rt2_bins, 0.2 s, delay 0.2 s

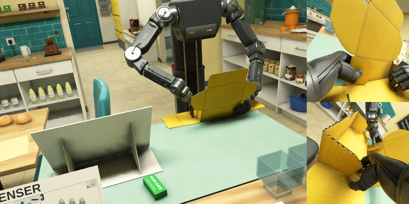R 404 -172 16, 10 -2 -99, 25 97 1, 41, tips 13 12 104, 18 65 105, 4 66 105, -11 67 102, -23 69 91. L 472 3 44, -5 -92 -39, -99 9 -7, 0, tips 15 -37 101, 17 -53 105, 5 -48 104, -10 -45 101, -24 -50 92. Base. Camera 1531 -678 636, -90 21 -39, 28 95 -11

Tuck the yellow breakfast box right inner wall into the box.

0 128 128 128 128 128 128 121 128 128 128 128 129 128 128 128 128 128 128 128 128 128 128 128 128 128 128 128 128 255 128 128 128 128 128 128 128 128 128 128 129 128 128 128 128 128 128 128
